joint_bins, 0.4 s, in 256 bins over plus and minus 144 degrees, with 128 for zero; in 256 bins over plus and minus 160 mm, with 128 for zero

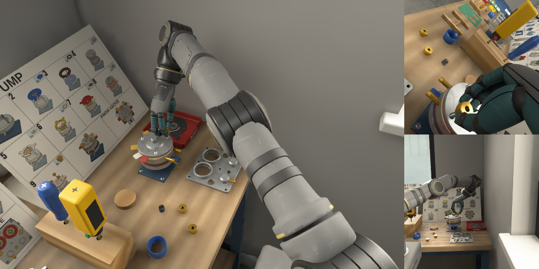R joints 35 69 -21 28 47 111 -129, 478 -263 119, -1 0 -100, 2 100 0, 11, tips 13 28 104, 20 52 105, 5 52 105. Torso joints 573. Base. Camera 143 204 638, 33 -64 -69, -90 -43 -3

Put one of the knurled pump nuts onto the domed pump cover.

128 128 128 129 128 127 127 0 128 128 128 128 128 128 128 128 128 128 128 128 128
